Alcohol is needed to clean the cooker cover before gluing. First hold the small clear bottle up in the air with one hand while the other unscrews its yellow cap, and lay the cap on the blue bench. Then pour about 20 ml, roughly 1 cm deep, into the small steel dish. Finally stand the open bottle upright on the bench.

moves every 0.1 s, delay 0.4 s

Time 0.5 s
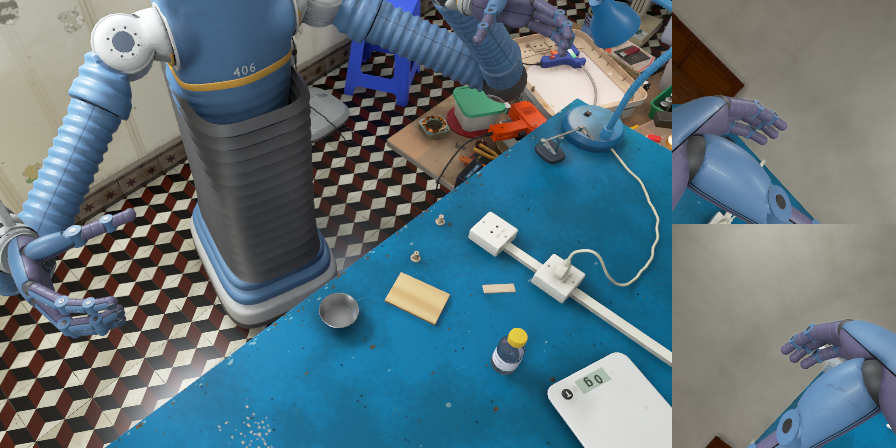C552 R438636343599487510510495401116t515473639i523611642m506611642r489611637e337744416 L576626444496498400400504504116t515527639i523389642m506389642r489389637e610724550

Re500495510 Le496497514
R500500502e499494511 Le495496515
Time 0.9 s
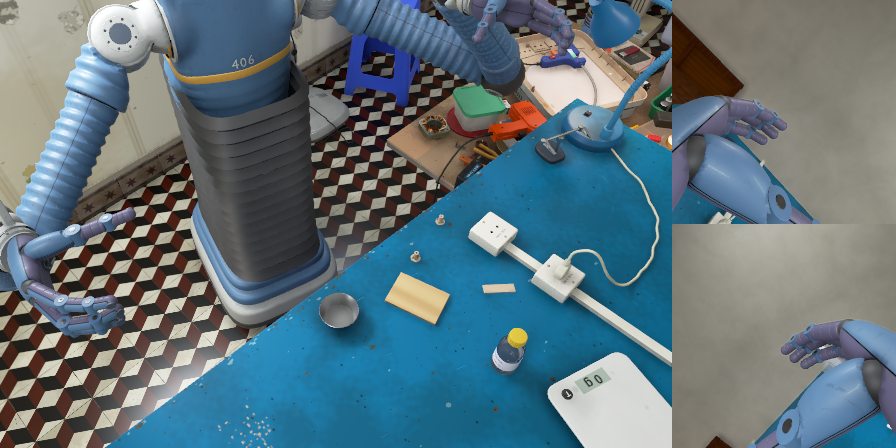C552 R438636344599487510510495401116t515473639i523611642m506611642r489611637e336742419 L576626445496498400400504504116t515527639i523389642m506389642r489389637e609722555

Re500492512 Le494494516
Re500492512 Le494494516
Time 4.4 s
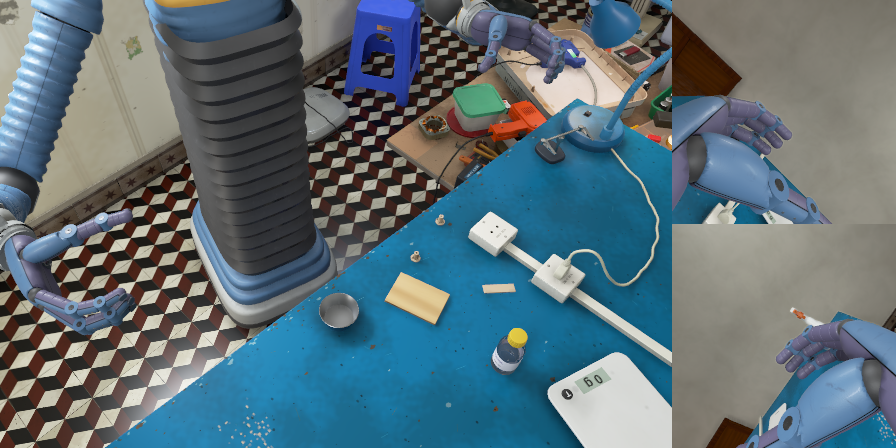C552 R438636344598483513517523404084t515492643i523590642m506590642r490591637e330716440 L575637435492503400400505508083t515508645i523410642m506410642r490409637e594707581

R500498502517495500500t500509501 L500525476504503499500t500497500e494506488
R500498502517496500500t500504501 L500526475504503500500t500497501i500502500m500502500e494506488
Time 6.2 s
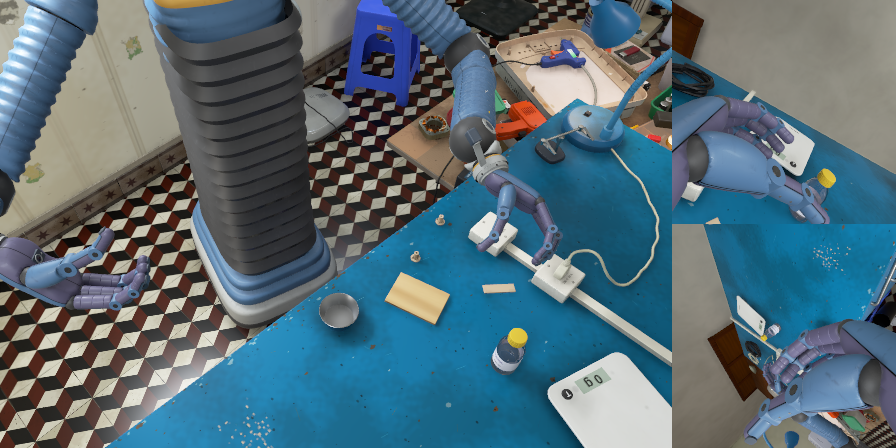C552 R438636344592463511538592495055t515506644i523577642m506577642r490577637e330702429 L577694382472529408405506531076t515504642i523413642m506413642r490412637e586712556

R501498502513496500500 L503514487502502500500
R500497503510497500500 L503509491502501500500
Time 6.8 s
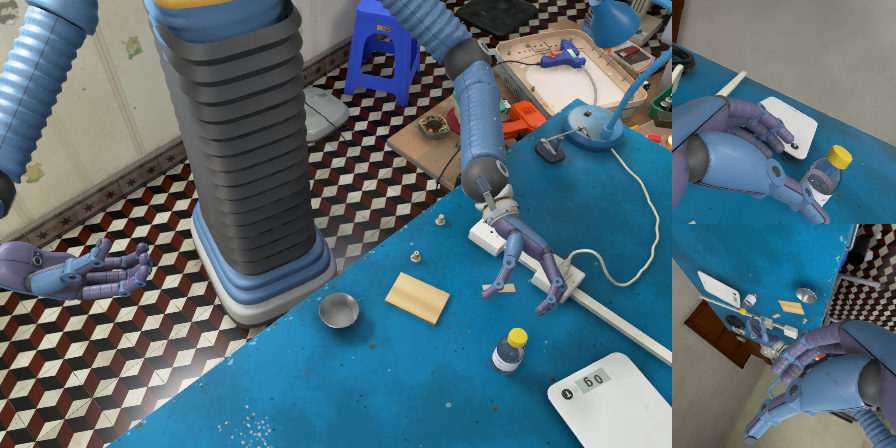C552 R438636344591459507538589526055t515506644i523577642m506577642r490577637e332700427 L579706370468534411407506535076t515504642i523413642m506413642r490412637e584710546

hold
R501498502 L500498501500501500500
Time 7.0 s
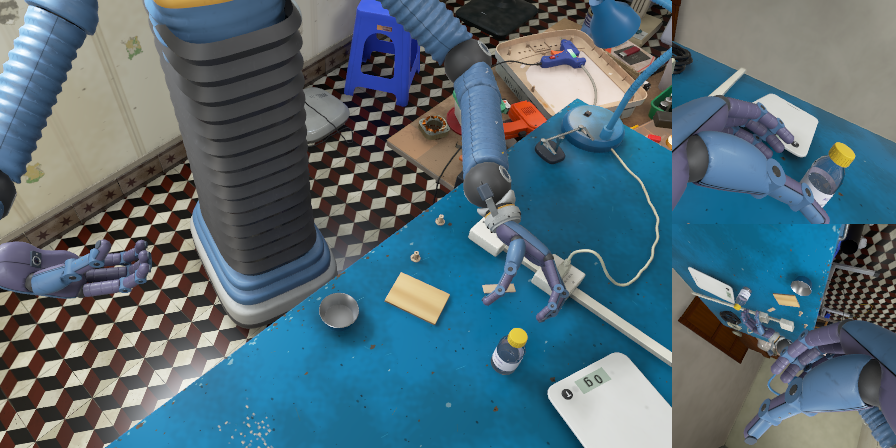C552 R438636344591459506537588531055t515506644i523577642m506577642r490577637e332700427 L580708369469535412407505535076t515504642i523413642m506413642r490412637e583710546

hold
hold
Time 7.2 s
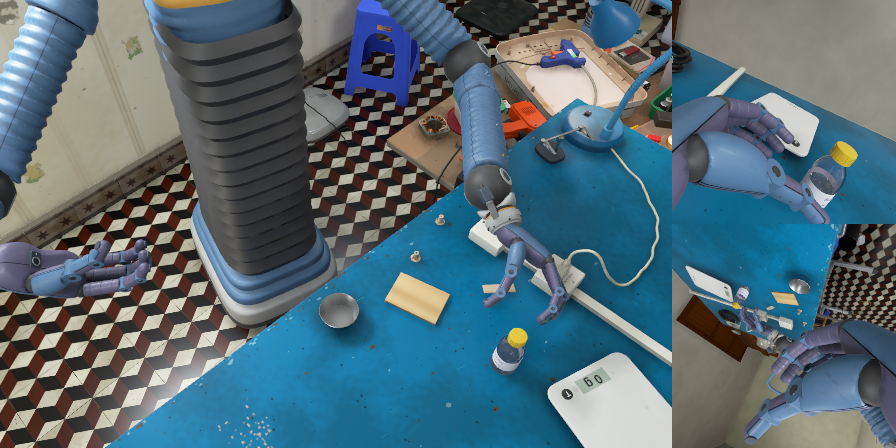C552 R438636344591459506537587531055t515506644i523577642m506577642r490577637e332700427 L580708369469535412407505535076t515504642i523413642m506413642r490412637e583710545

hold
hold
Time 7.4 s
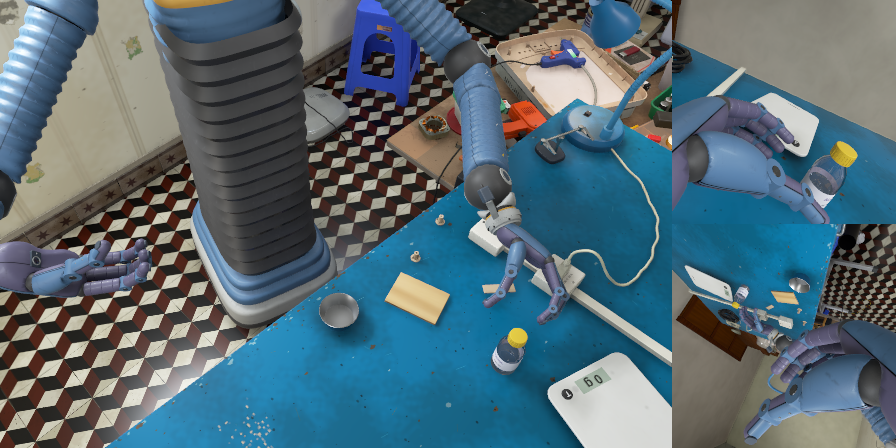C552 R438636344591459506537587531055t515506644i523577642m506577642r490577637e332700427 L579708369468535412407505536076t515504642i523413642m506413642r490412637e584710545

R500497502 L500497502
R501496503 L501496503
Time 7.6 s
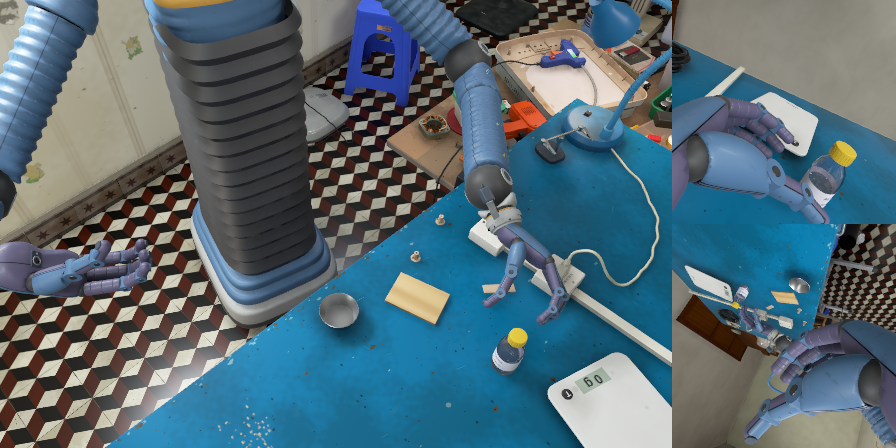C552 R438636344591459506537587531055t515506644i523577642m506577642r490577637e332700427 L579708369468535412407505536076t515504642i523413642m506413642r490412637e584710545

R501496504
hold
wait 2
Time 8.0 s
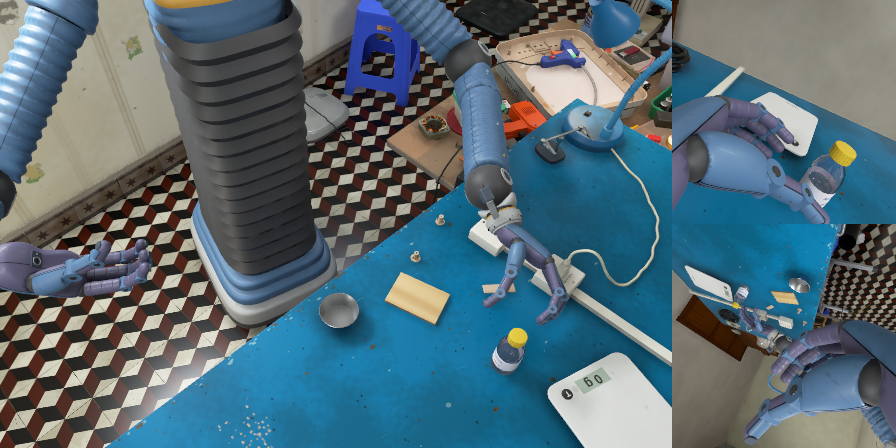C552 R438636344591459506537587531055t515506644i523577642m506577642r490577637e332700427 L579707369468535412407505536076t515504642i523413642m506413642r490412637e584710546

L499500499
L498502495
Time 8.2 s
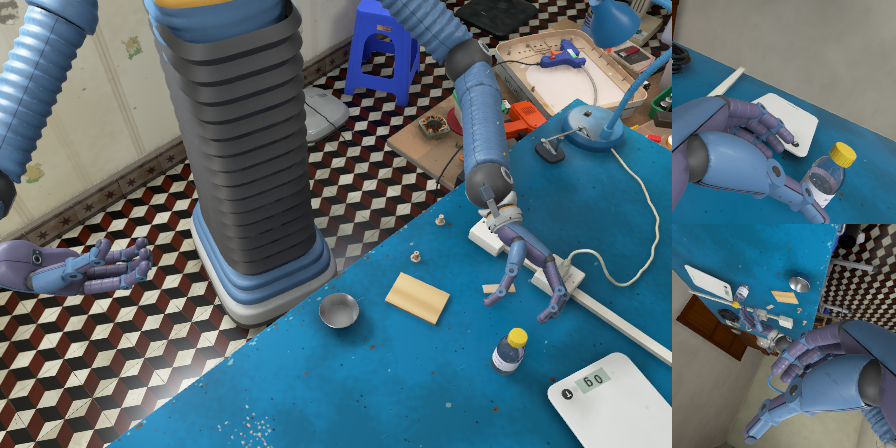C552 R439636345591459506537587531055t515506644i523577642m506577642r490577637e332700427 L580707369468535412407505536076t515504642i523413642m506413642r490412637e584709546

L496505489
L495507484500500499500
L495507481
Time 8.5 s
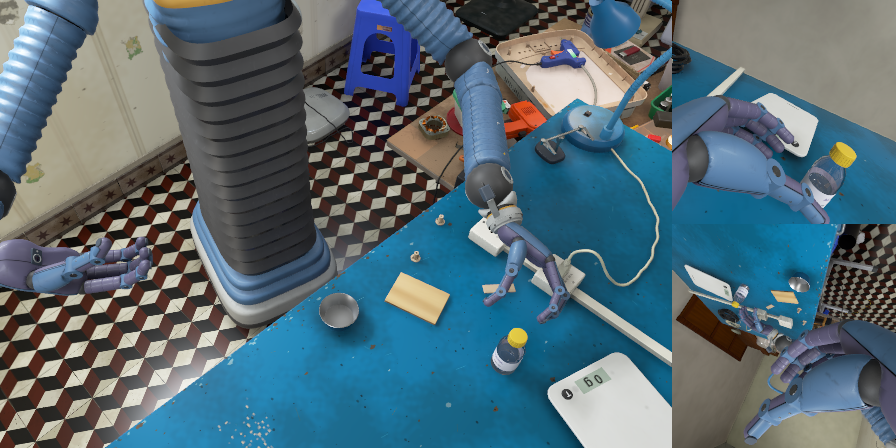C552 R438636345591459506537587531055t515506644i523577642m506577642r490577637e332700427 L579708369468535412407505536076t515504642i523413642m506413642r490412637e584710545

L495506481500499500500e488501478
L495506482
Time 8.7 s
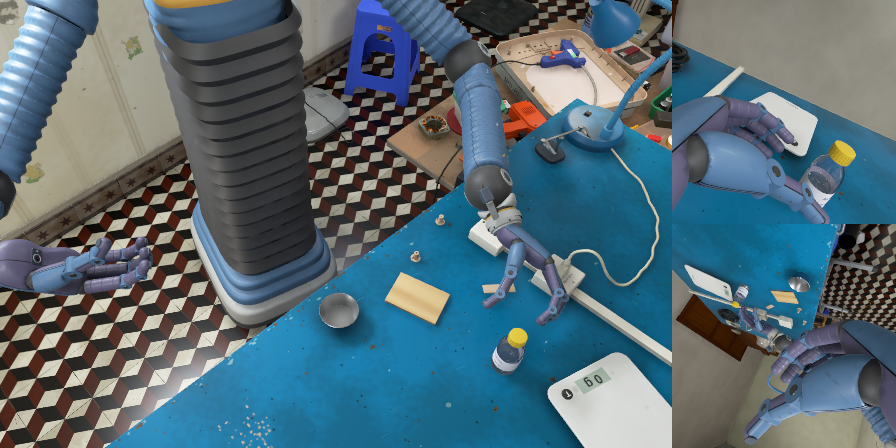C552 R438636345591459506537587531055t515506644i523577642m506577642r490577637e332700427 L579708367468535412407505536076t515504642i523413642m506413642r490412637e582710543

L495506483t500498500i500502500m500502500r500502500
L496504488t500495501i500505500m500505500r500505500
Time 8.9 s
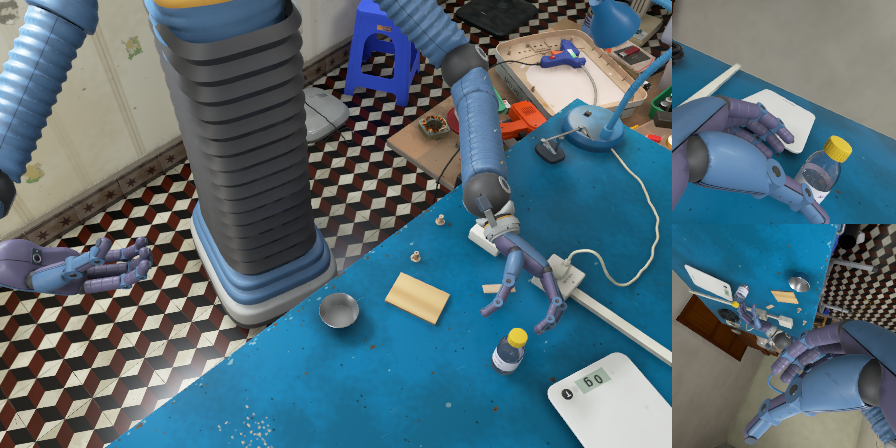C552 R438636345591459506537587531055t515506644i523577642m506577642r490577637e332700427 L577711362468536412407506537076t515504642i523413642m506413642r490412637e580711539

L498501493i500505500r500505500
L500499497t499495501i500505500m500505500r500505500
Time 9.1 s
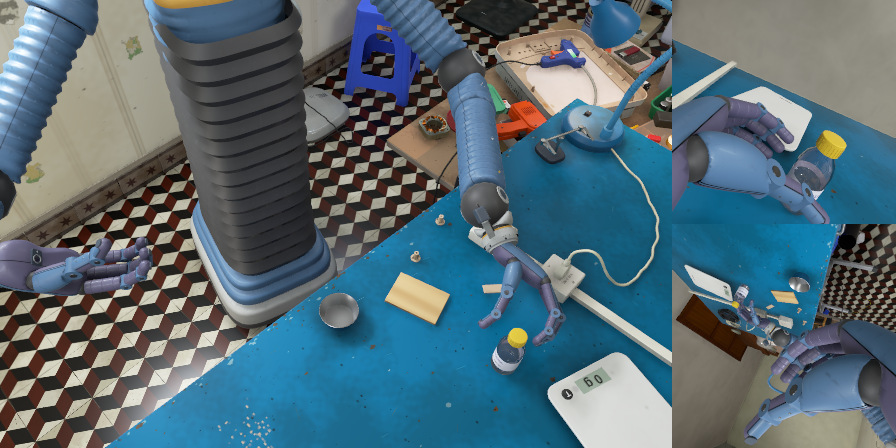C552 R439636345591459506537587531055t515506644i523577642m506577642r490577637e332700427 L577712359468535412407506536076t515504642i523413642m506413642r490412637e577711535

Lt499495501i500505500m500505500r500505500
Li500505500m500505500r500505500
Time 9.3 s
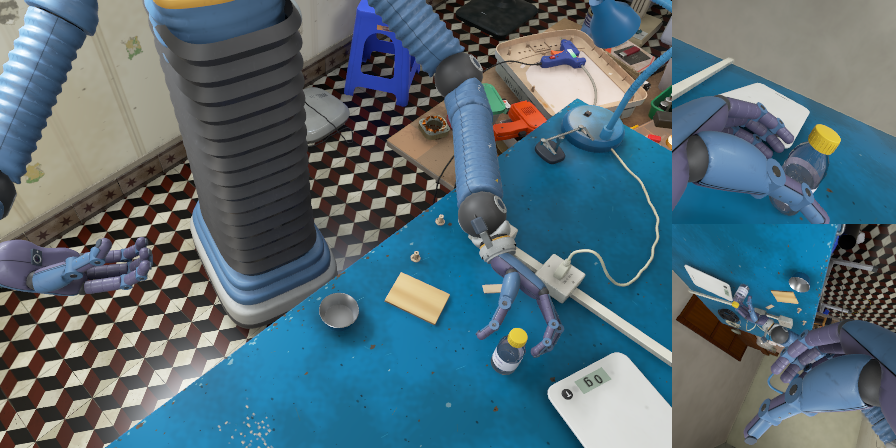C552 R439636345591459506537587531055t515506644i523577642m506577642r490577637e332700427 L575714354468535412407506536071t515501643i523415642m506415642r490414637e575711532

Lt500496500i500505500m500505500r500505500
Lt500496500i500505500m500505500r500505500
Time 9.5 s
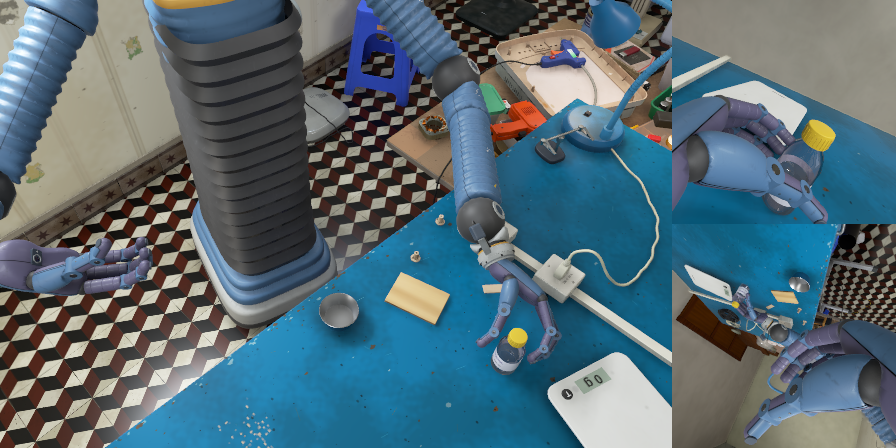C552 R438636345591459506537587531055t515506644i523577642m506577642r490577637e332700427 L575714353468535412407506536065t515499643i523418642m506418642r490418637e575711531

Lt500496500i500505500m500505500r500505500
Lt500495501i500505500m500505500r500505500
